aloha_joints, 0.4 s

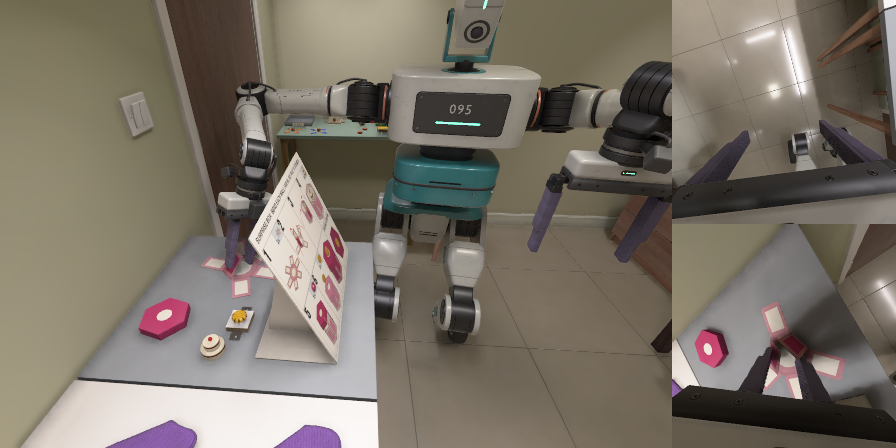R joints 108 90 -118 118 -113 71 -25, 418 -474 23, 30 -18 -94, -79 50 -35, 42. L joints 109 46 -93 107 106 -97 61, 426 199 172, 0 0 -100, 0 -100 0, 128. Torso joints 194. Base. Camera 943 -115 512, -82 -19 -55, -22 98 -1
[1.900, 0.803, -1.617, 1.864, 1.847, -1.687, 1.072, 1.00, 1.890, 1.565, -2.067, 2.058, -1.979, 1.245, -0.431, 0.33, 0.194, 0.000, 0.000, 0.000]

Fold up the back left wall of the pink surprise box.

[1.900, 0.801, -1.617, 1.862, 1.847, -1.687, 1.072, 1.00, 1.877, 1.519, -2.065, 1.973, -1.850, 1.269, -0.494, 0.28, 0.194, 0.000, 0.000, 0.000]
